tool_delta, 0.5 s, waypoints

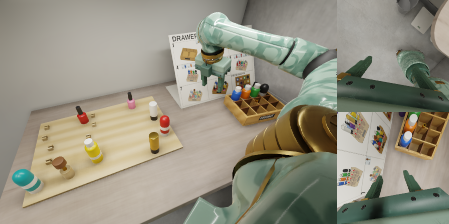R 167 327 515, 21 96 16, 72 -4 -69, 56. L -398 288 -173, -1 100 -1, 75 1 66, 110. Base. Head -52 42. Camera 1285, 0 67 74, 100 0 0

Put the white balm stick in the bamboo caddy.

R343400454507476477500 L500500500500500500500 B500500500
